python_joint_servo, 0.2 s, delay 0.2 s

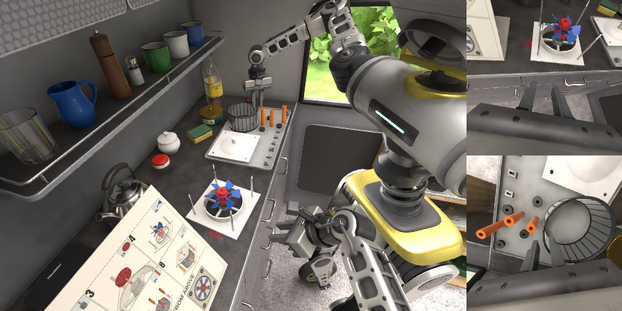R joints 60 116 -87 99 100 -64 -110, 194 -601 959, 0 0 -100, 100 1 0, 20. L joints 53 38 -97 138 10 -67 61, 306 -3 930, 48 -52 -71, -74 -68 0, 30. Torso joints 478. Base. Camera 441 306 1491, -10 -74 -66, -98 20 -8
right.servo_j([1.042, 2.026, -1.514, 1.731, 1.743, -1.121, -1.914])
right.gripper.move(0.020)
left.servo_j([0.926, 0.665, -1.695, 2.403, 0.179, -1.165, 1.061])
left.gripper.move(0.030)
torso.move(0.478)
base.move(0.000, 0.000, 0.000)

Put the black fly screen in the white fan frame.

right.servo_j([1.035, 2.002, -1.554, 1.717, 1.737, -1.073, -1.912])
